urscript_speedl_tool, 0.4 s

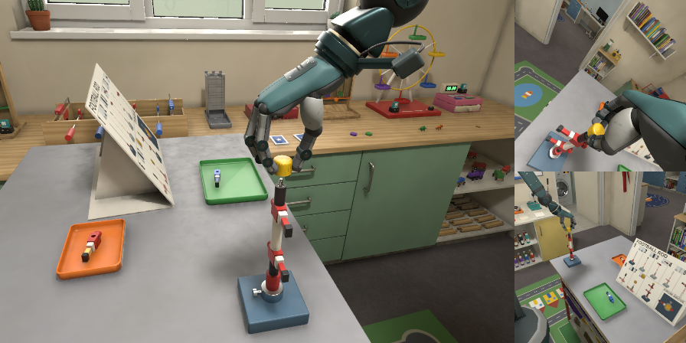R 43 206 416, 0 100 0, -100 0 -8, 18, tips 15 29 124, 23 62 125, 6 64 125. Base. Camera 1282, 2 47 88, 100 -4 0

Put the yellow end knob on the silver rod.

speedl(in_tool([0.002, 0.001, 0.035, 0.00, 0.00, -0.01]), a=5)
rq_move(247)
set_thumb([0.000, 0.000, 0.000])
set_index([0.000, 0.000, 0.000])
set_middle([0.000, 0.000, 0.000])
set_base([0.000, 0.000, 0.000])
